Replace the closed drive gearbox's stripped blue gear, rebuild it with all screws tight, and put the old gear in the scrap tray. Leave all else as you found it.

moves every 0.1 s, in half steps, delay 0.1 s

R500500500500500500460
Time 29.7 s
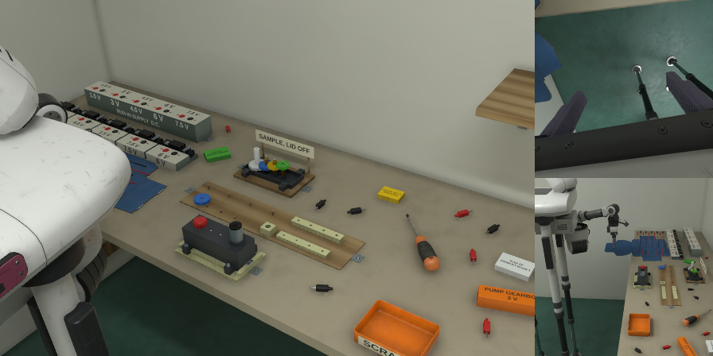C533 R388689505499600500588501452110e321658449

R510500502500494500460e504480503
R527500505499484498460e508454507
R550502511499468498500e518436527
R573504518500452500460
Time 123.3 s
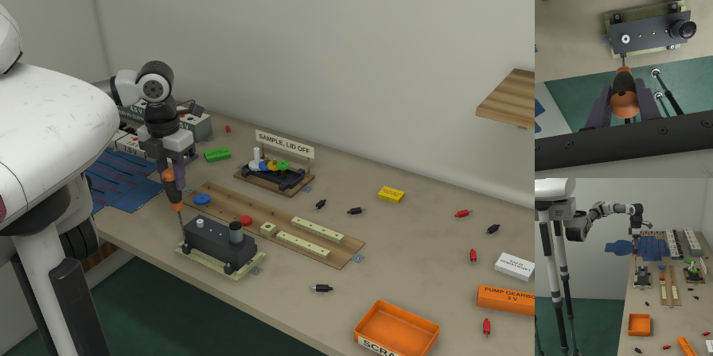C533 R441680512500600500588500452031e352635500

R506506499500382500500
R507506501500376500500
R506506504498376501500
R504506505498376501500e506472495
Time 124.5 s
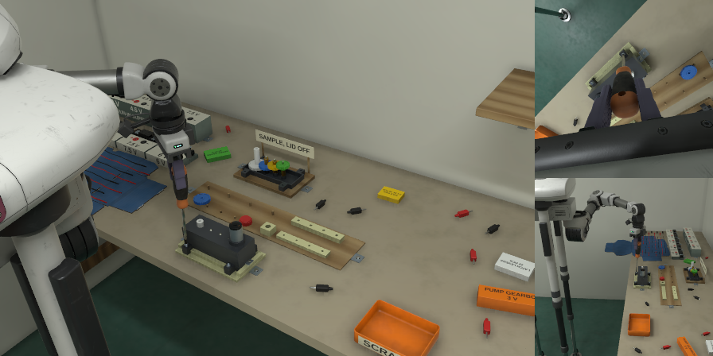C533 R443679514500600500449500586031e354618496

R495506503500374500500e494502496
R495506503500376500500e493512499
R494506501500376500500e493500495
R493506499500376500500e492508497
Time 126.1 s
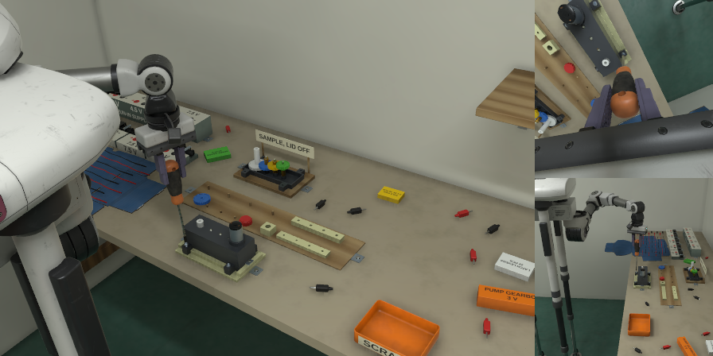C533 R441677514500600500414500450031e352620495

R506500499502624499500
R506500499500624500500
R505500497500622500500
R505500497502622499500e508526512
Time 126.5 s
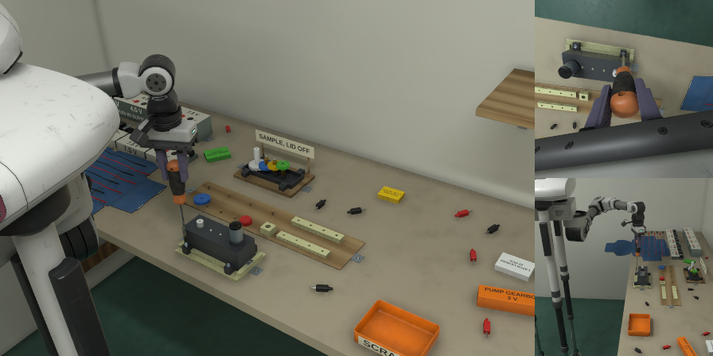C533 R442677514500600500411500546031e353631500

R505500496502624499500e504506505
R504500494500624500500
R501500493499622498500e499496498
R501500493499622498500
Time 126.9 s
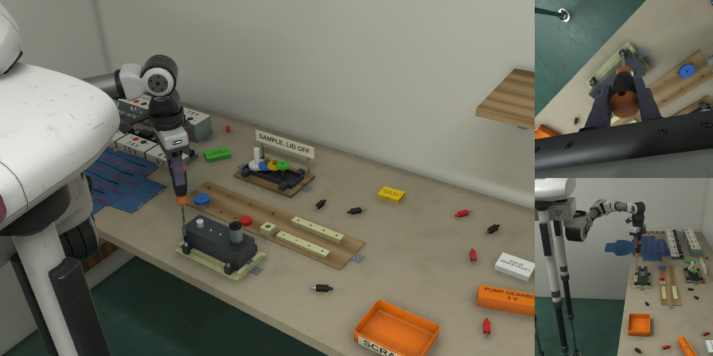C533 R443677514500600500470500595031e354633501

R499498494500624500500e500498500
R497500495500624500500e499496498
R496500495502624499500e496498495
R495500494501624497500e492496493
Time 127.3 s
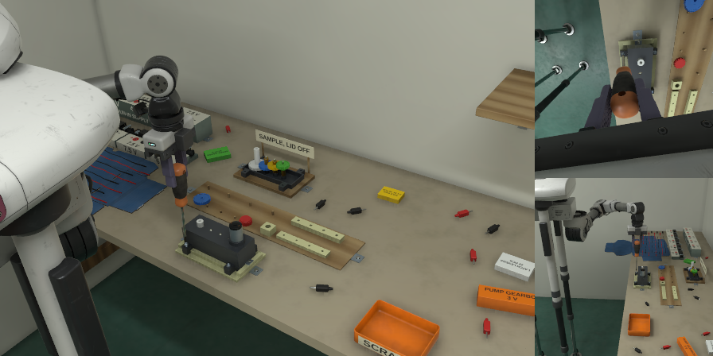C533 R443677512500600500555500583031e354633501

R494500496500624500500e495506498
R493500499500622500500e496496495
R496502500500622500500e497506499
R494504501500624500500e493496495
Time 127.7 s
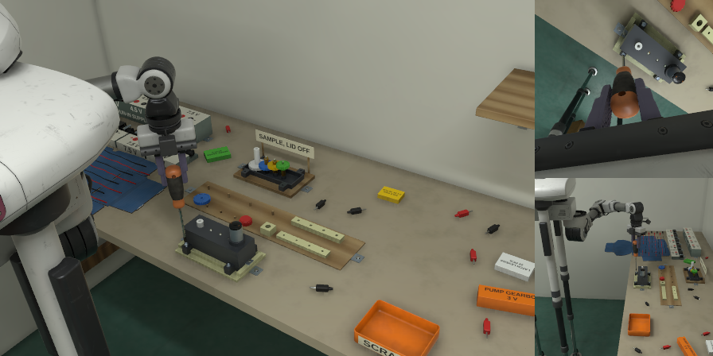C533 R442678512500600500600500509031e352633500

R494506501502614499500e493502495
R496506502502564499500
R500508500500506500500
R504510498498452501500
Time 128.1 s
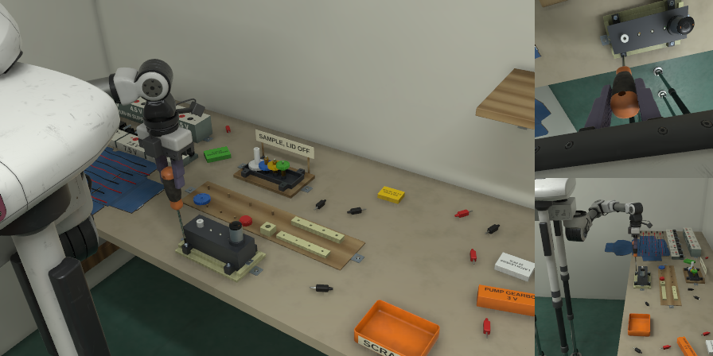C533 R441679512500600500580500440031e351634499

R504508498500416500500
R506506499500394500500e502458490
R507506501498382501500
R507506501498376501500e506468495
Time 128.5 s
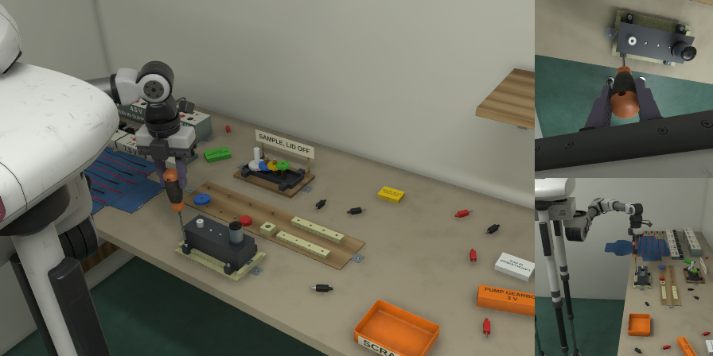C533 R441679511500600500599500487031e352628498

R505506502500374500500
R506506504500376500500
R504506505498376501500
R505506506498376501500e505484497
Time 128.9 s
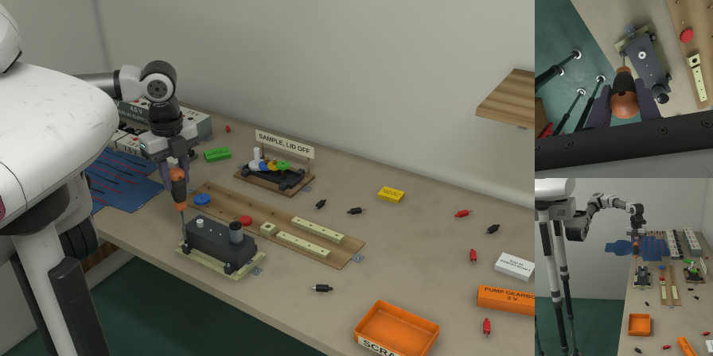C533 R443679512500600500572500569031e353620496

R503506505500374500500e503500501
R501506506500374500500e500512504
R499506507500374500500e497502499
R496506506500376500500e496508500
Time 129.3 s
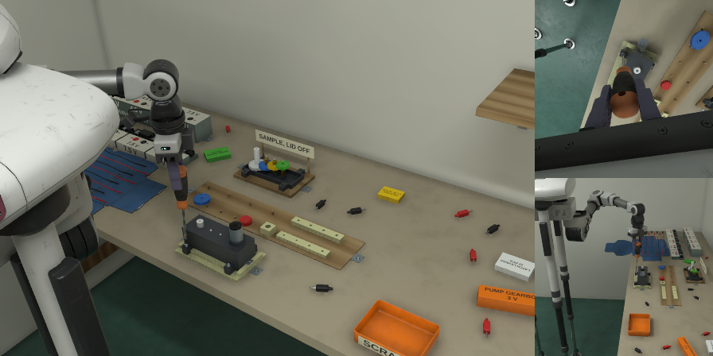C533 R443679513500600500490500600031e354618496

R496506506500376500500e494500496
R495506504500376500500e496498495
R495506503500374500500e496500495
R494506501500374500500e494504496
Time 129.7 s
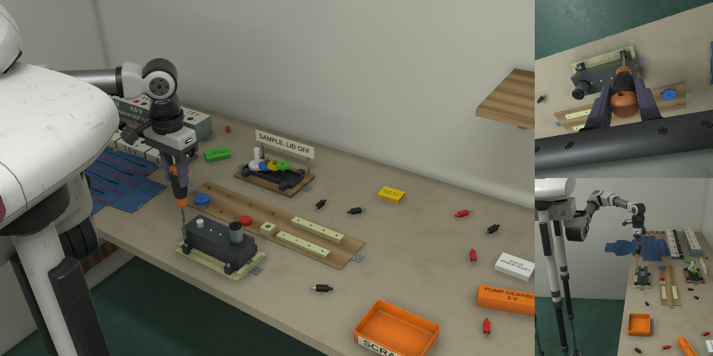C533 R442679514500600500411500545031e353617495

R494506501498376501500e494504496
R493506499498376501500e495498494
R495506498500376500500e495496494
R496504495500374500500e494502496
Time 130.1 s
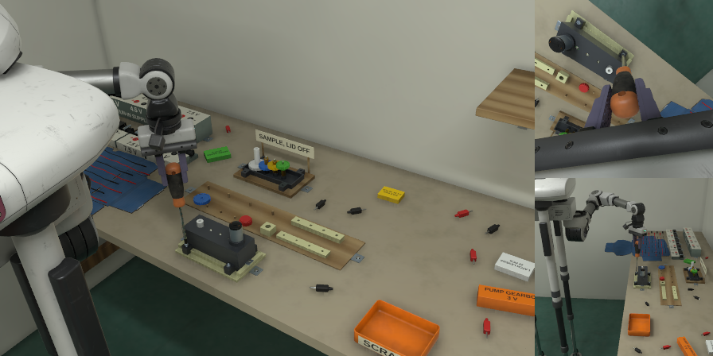C533 R441679514500600500405500469031e352617494

R496504495498378501500
R498504496498402501500e501476488
R498504496500430500500
R501504497500462500500
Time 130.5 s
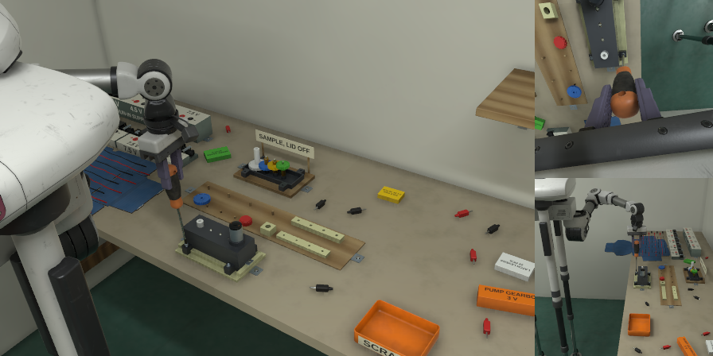C533 R440679514500600500464500407031e352613492

hold
R500504500
hold
R500502500
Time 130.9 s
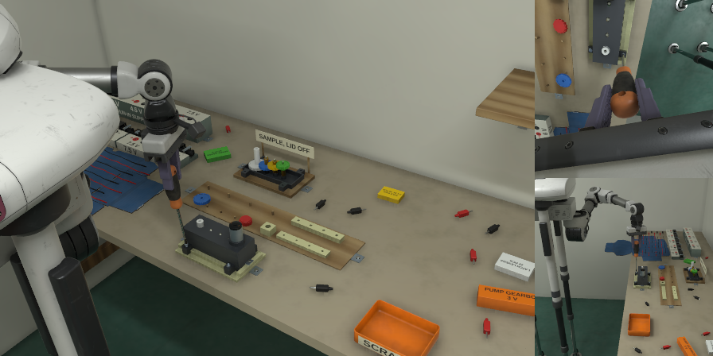C533 R440679513500600500474500403031e352612491

R500492500
R502482499500502500500
R505480497500514500500
R508490494500532500500
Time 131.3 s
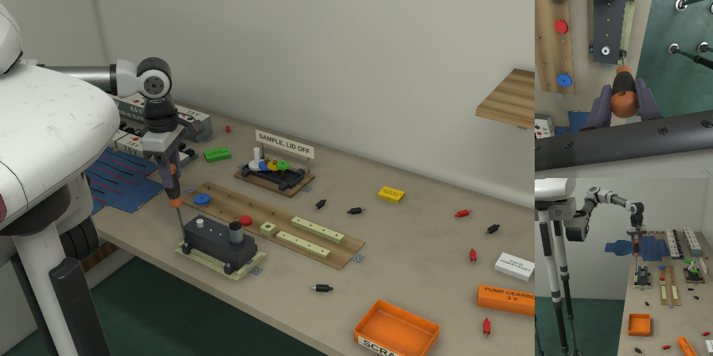C533 R440677513500600500472500404031e352611491

R511496495500566500500
R512496497500596500500e504544527
R513496496501610497500
R515498495501612497500
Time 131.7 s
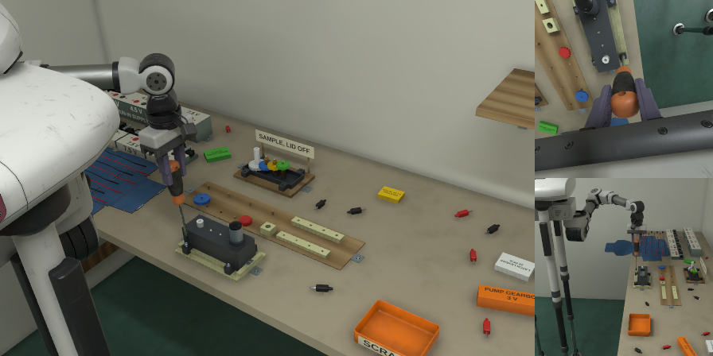C533 R442676512500600500435500424031e353616494

R520498490502614499500
R522498487500614500500
R523500484500614500500
R523500482500614500500
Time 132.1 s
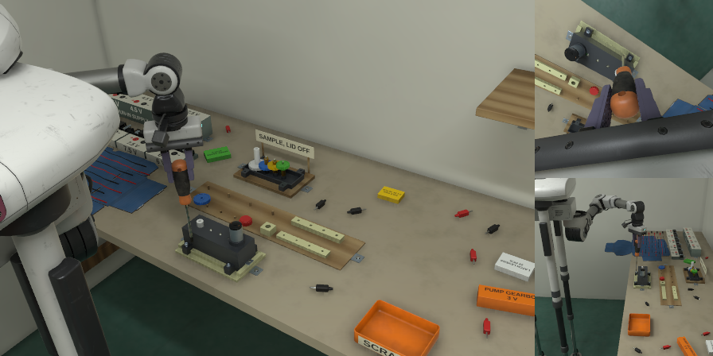C533 R446675510500600500400500497031e356625500

R523500482501614497500e527542527
R522500481501614497500e525520519
R522500481500614500500e523502515
R522500481500614500500e526506516
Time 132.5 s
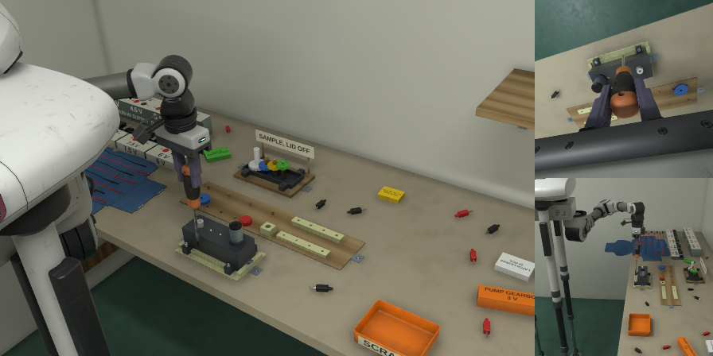C533 R451676507500600500430500572031e361632506

R522500481499614498500e523494511
R522500481499614498500e519496511
R519498480502614499500e522504514
R516500479502614499500e520498510
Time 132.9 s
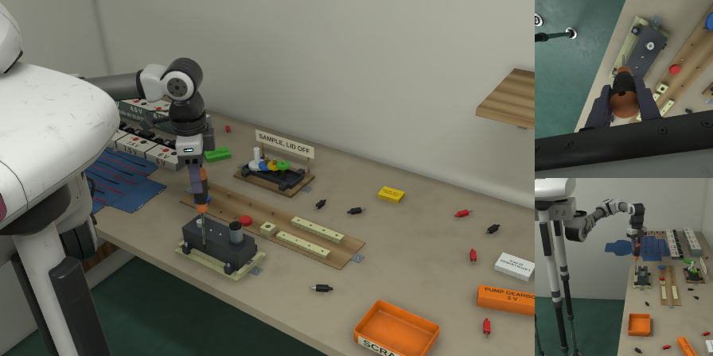C533 R456675503500600500506500600031e366631508

R517500480500614500500e521502512
R516500483499614498500e520500508
R517500485499614498500e520498508
R515498486500614500500e521506512
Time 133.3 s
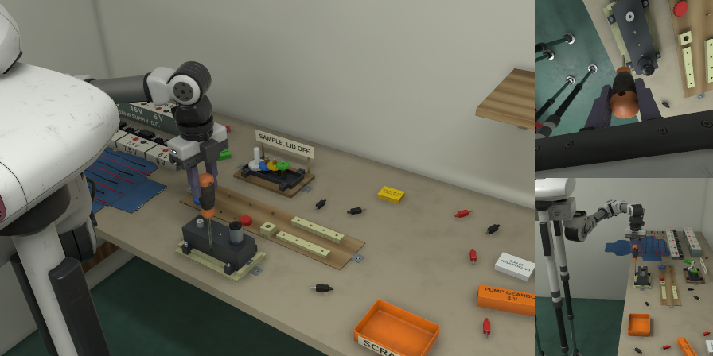C533 R459676498500600500578500563031e370632511

R514500487500616500500e520498508
R514500489500616500500e520500508
R511498490501614497500e512494503
R508500494499614498500e508498503
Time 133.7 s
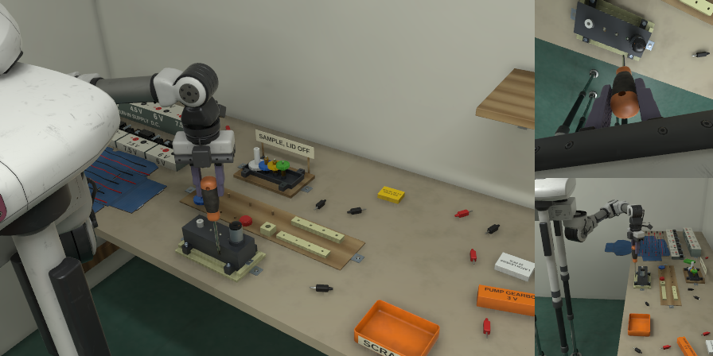C533 R463676496500600500599500484031e374631513

R505500497500614500500e509502505
R506500499502612499500e508498503
R508500498502604499500
R506500499500592500500e511518508
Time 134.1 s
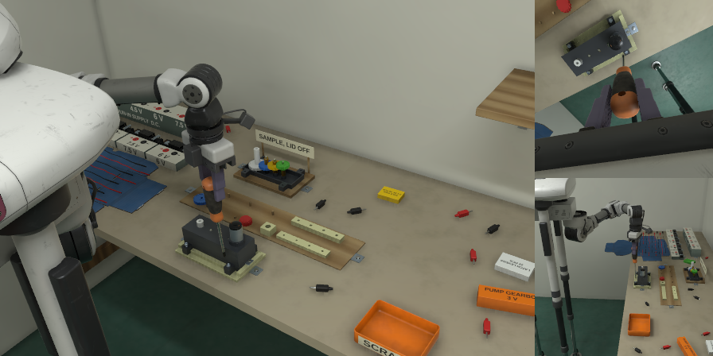C533 R464676495500600500547500412031e377632514

R506500499500566500500
R503498501500538500500
R500498500500516500500
R500500500
